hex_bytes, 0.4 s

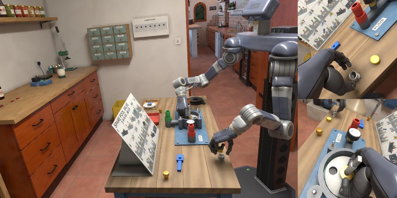R 198 610 1258, 28 96 -7, -29 2 -96, 18, tips 16 23 107, 18 69 108, 6 45 63, -10 43 56, -22 42 51. L 282 616 875, -1 100 0, 93 1 -37, 38, tips 15 -21 124, 24 -73 126, 6 -73 126, -10 -40 66, -22 -39 59. Base. Camera 659, -3 34 94, 100 10 0

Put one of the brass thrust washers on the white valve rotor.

7FC806807800800800F7080080080080080080080080080080080080080080080080980D8548008008009B3800800800800800800800800800800800800800800800800800800
